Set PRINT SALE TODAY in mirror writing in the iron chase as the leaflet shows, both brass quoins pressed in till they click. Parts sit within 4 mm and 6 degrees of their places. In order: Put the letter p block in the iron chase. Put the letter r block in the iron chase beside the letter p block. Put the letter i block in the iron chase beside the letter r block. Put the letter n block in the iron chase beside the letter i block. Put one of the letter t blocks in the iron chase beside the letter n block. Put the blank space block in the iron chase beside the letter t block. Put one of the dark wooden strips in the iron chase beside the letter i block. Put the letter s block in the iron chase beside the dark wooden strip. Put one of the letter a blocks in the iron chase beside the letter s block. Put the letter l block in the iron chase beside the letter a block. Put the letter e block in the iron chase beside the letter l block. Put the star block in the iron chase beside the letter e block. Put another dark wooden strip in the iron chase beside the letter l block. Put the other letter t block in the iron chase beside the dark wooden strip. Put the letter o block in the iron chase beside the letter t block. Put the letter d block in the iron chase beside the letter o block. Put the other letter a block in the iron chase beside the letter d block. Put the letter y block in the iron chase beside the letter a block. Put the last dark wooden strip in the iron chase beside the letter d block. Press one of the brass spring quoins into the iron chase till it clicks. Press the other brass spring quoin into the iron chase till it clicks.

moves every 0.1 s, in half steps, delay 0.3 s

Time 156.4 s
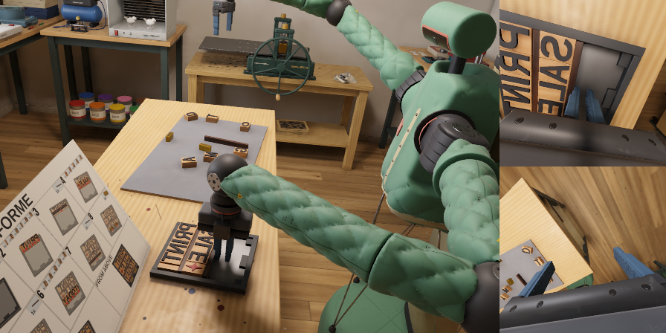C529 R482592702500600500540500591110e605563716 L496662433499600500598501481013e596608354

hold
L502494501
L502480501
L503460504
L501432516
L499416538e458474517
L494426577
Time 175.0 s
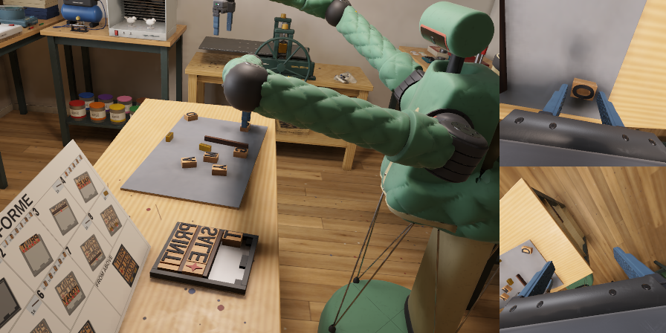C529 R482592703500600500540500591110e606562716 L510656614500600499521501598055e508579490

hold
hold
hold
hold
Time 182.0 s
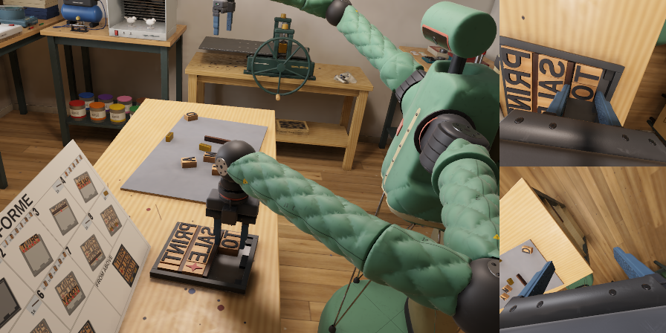C529 R482592702500600500540500591110e605563716 L500658440500600500598500482048e594607355

L502482501
L500462504
L497442525500498500500
L490434553498494499507e439470526
L483450590498490499500
L474470617500486500500
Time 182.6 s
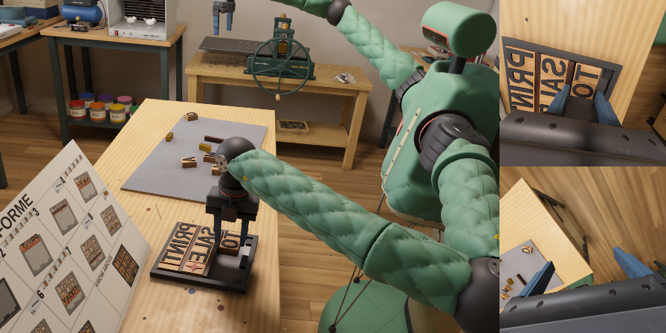C529 R482592702500600500540500591110e605563716 L500655440500600500598500482048e594606355

L474490627500486500500
L473496629500486500500e384466570
L474496627500486500500e388466574
L474494630502484501500e387472585
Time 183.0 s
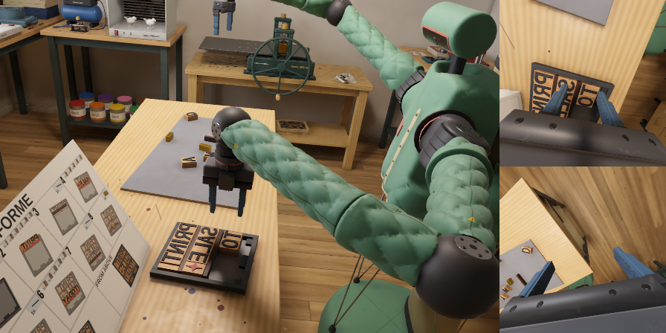C529 R482592702500600500540500591110e605563716 L496645457500600500599500488055e579600362

L476496626502484501500e394476589
L474498627502484501500e397474597
L472498626500484500500
L474498627500484500500
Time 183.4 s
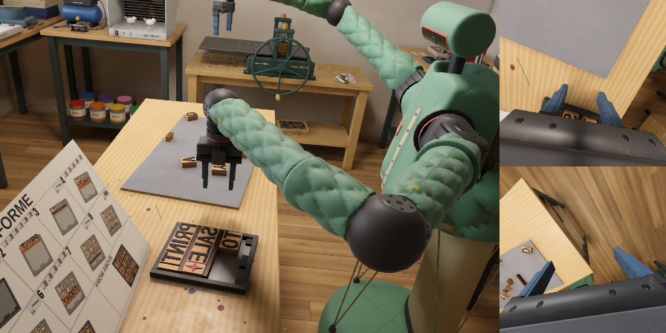C529 R481592702500600500540500592110e605563716 L490645484500600499600500499055e557593377

L474496627501484503500
L474496625501482503500e419486612
L475498624502482501500e425484617
L474496625502482501500e430490621
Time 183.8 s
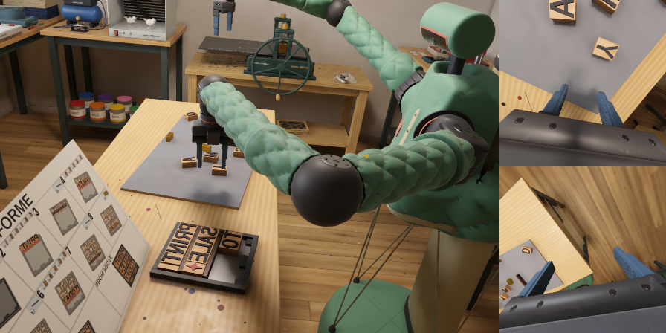C529 R482592703500600500540500591110e606563716 L484645511501600499599499511055e537588397

L472498626502484501500e435498624
L471498628500484500500e440496633
L472498622500484500500e448500628
L473496625502482501500e455506629
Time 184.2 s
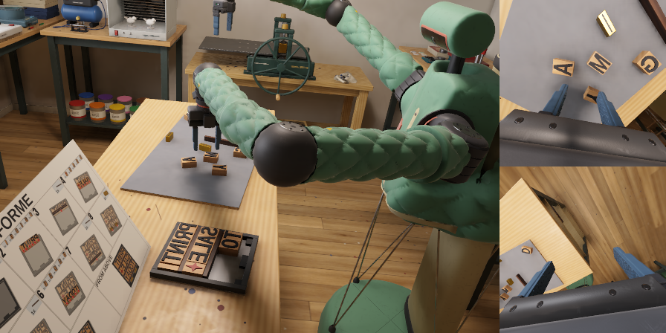C529 R482592703500600500540500591110e606563716 L478645538500600499597500524055e522585419

L472496626501482503500e461506635
L473496623501484503500e468508634
L474496625502486501500e474508641
L472498626502484501500e480510646
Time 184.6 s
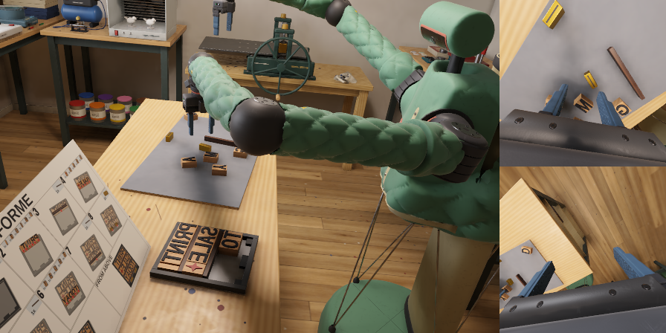C529 R482592703500600500540500591110e606562716 L472645565501600499593499536055e512583445

L472500622501484503500e487514645
L473500625501486503500e493520650
L473506618502488501500e501528645
L474516612502488501500e507534641
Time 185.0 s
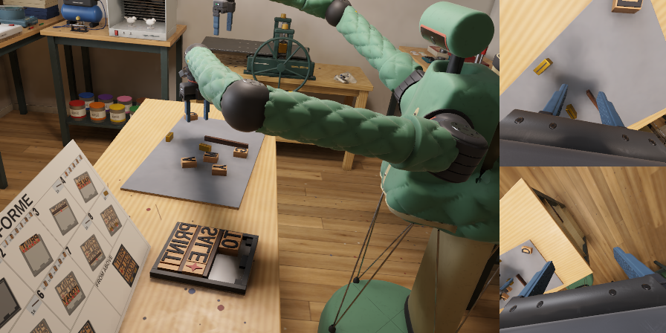C529 R482592703500600500540500591110e606562716 L466645592501600499589500547055e507582472

L479524588501490503500e510534621
L483526572501492503500
L487518545
L493512528502496501500
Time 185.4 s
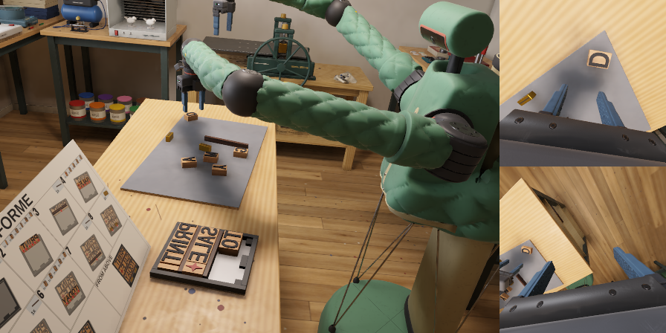C529 R482592703500600500540500591110e606562716 L460647618501600499583500555055e507585500

L497504510
hold
hold
hold
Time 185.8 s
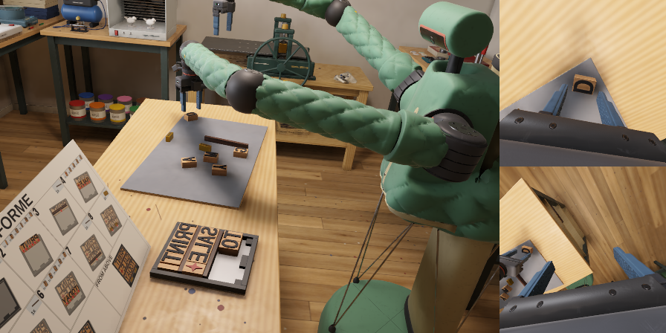C529 R482592703500600500540500592110e606562716 L457652630501600499581500559055e509589513

hold
hold
L501496494
L502496492
hold
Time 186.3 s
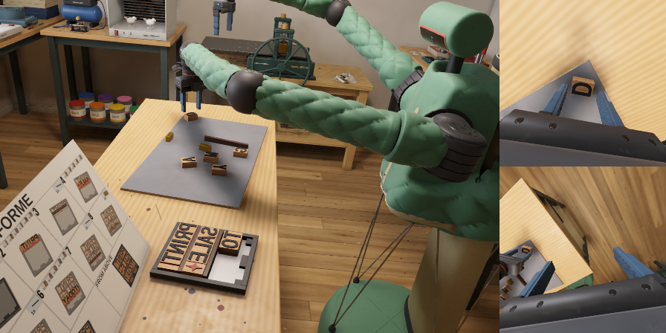C529 R482592703500600500540500591110e606562716 L457652631500600500581500559055e509590514

hold
hold
L503502499
L504508497502498501500
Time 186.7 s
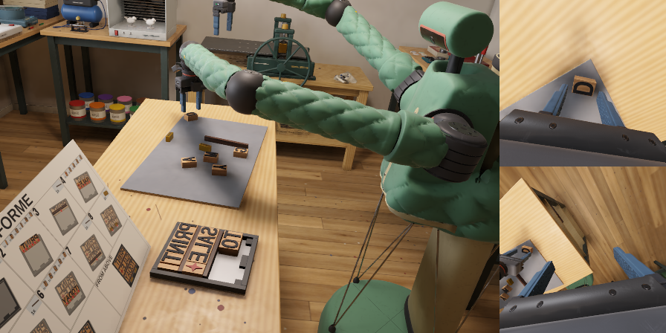C529 R482592703500600500540500591110e606562716 L457652630500600500581500559055e509589513

L502514496
L502514496
L503512499
L503508499
hold
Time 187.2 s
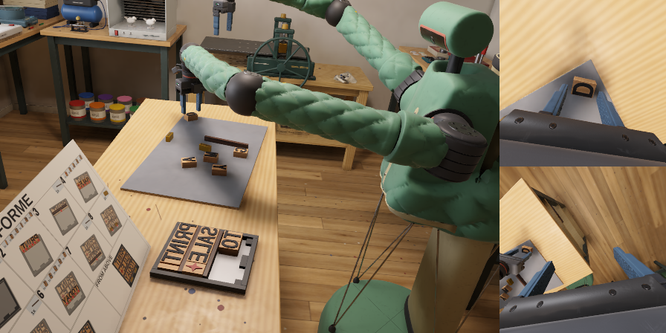C529 R482592703500600500540500591110e606562716 L457654630500600500580500560055e508591513

L504500497
L502498496499500502483
hold
L502496496500500500500
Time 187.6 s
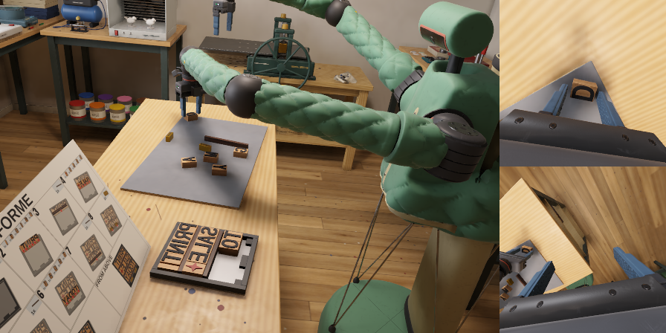C529 R482592703500600500540500591110e606562716 L457657630500600500580500560055e508592513

hold
hold
hold
L503496499500500500493
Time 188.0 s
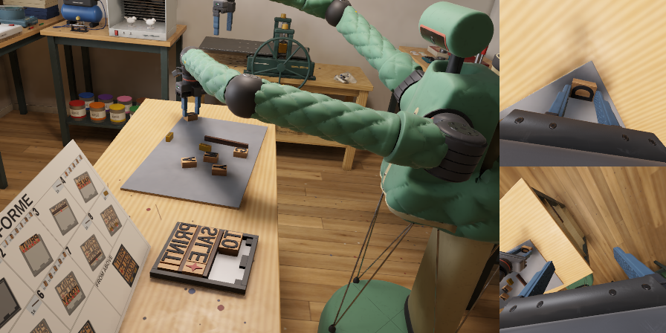C529 R482592703500600500540500591110e606562716 L457657630500600500580500560044e508592513

hold
L503496499500500500504
hold
L502496496
hold
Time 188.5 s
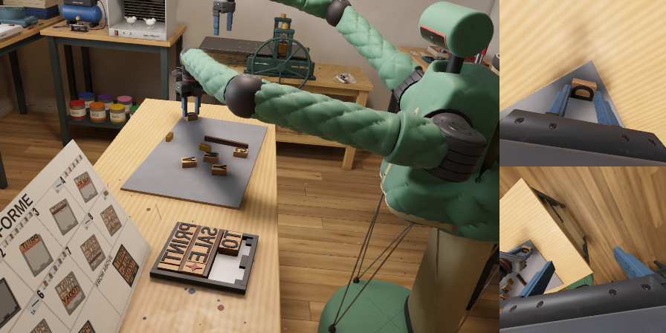C529 R482592703500600500540500591110e606562716 L457657630500600500580500560044e508592513

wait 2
L503482499
L503464495500498500500e506492521
L506440478500490500500e504474500
L510426456502482501500
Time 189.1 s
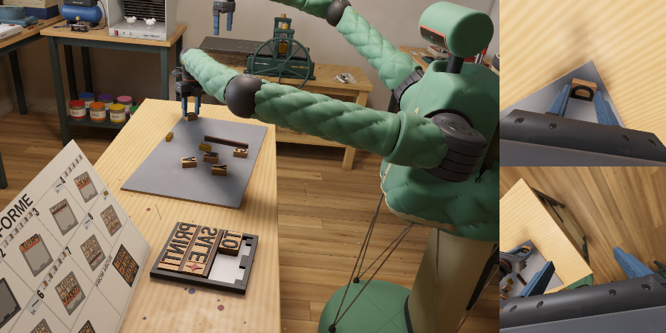C529 R482592703500600500540500591110e606562716 L457657630500600500580500560044e508592513

L517440419502474501500
L524462387500468500500e489480404
L526486373499464497500e493490387
L528492374499462497500e497496387
